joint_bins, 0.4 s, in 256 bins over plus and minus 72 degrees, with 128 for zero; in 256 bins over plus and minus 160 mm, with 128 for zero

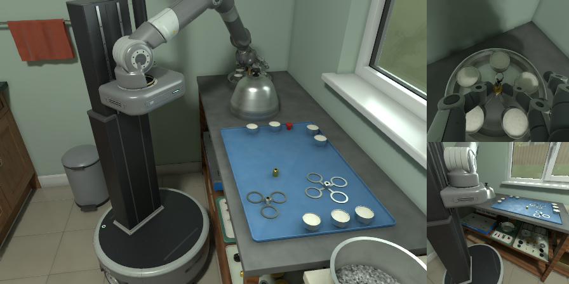R joints -73 57 21 80 -22 10 82, 59 810 882, -14 60 -78, 97 23 0, 14, tips 0 -21 175, 30 95 176, 0 17 177, -30 95 176. Torso joints 780. Base. Camera 980 -709 1508, -52 66 -54, 79 61 -2

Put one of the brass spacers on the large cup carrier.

128 128 128 128 128 128 128 21 128 119 131 128 128 128 128 140 132 128 128 128 128 128 128 128
